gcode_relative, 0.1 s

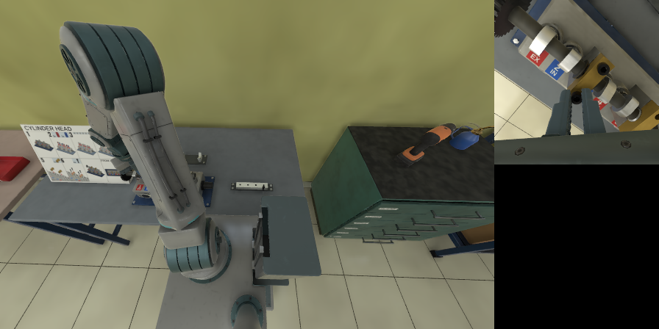R 350 -279 196, 0 0 -100, -70 -72 0, 11. Base. Head -89 54. Camera -75 77 766, 1 -58 -81, -100 -2 0

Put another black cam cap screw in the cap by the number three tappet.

G91 G1 X0.0 Y0.0 Z0.0 A-0.1 B0.2 C-12.1 S0.0
